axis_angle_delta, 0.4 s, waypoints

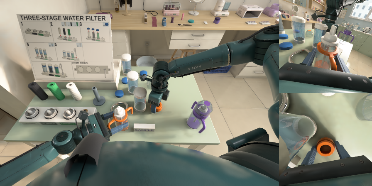R 404 -213 15, -2 -1 -100, 70 -72 -1, 61. L 363 -34 59, 22 -96 -17, -97 -23 1, 58. Base. Head -19 50. Camera 103 -25 517, 61 -21 -76, -32 -95 0

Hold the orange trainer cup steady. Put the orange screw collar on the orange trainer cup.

right position: 0.0 0.0 0.2; gripper: 4.7
left position: 0.0 0.0 0.0; gripper: 4.7
